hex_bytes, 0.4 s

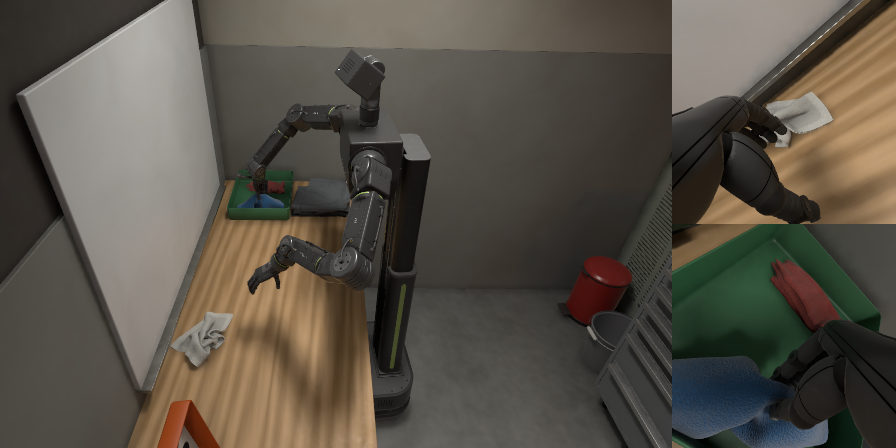R -343 1162 1802, 0 98 -20, -1 20 98, 5, tips 4 22 104, 18 38 104, 3 41 107, -11 41 103, -23 74 92. L -214 1073 1101, 0 100 1, 99 0 11, 70, tips 12 2 104, 18 -81 106, 3 -81 105, -11 -81 102, -23 -80 89. Base. Camera 1254, 1 59 81, 100 -2 0

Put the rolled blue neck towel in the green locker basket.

7FE7EB84D8007F77FDFFF8008008008008008008008008008008008008008008007FC800801800800800245800800800800800800800800800800800800800800800800800800
